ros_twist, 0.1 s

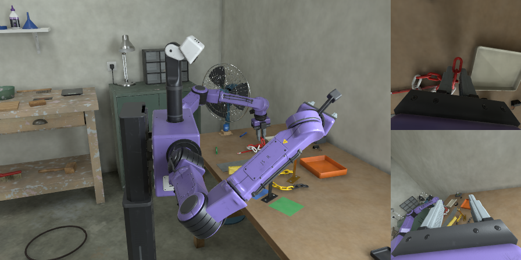R 466 -350 1249, 60 80 -7, 73 -58 -37, 60. L 558 476 846, 12 14 -98, 99 9 13, 20. Base. Camera -4 -1242 1536, 10 93 -34, 99 -11 -1

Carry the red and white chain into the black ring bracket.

right_twist: {linear: {x: 0.000, y: 0.000, z: 0.000}, angular: {x: 0.00, y: 0.00, z: 0.00}}
right_gripper: {position: 0.060}
left_twist: {linear: {x: -0.002, y: -0.089, z: 0.201}, angular: {x: 0.04, y: -0.27, z: -0.52}}
left_gripper: {position: 0.000}
cmd_vel: {linear: {x: 0.000, y: 0.000}, angular: {z: 0.00}}
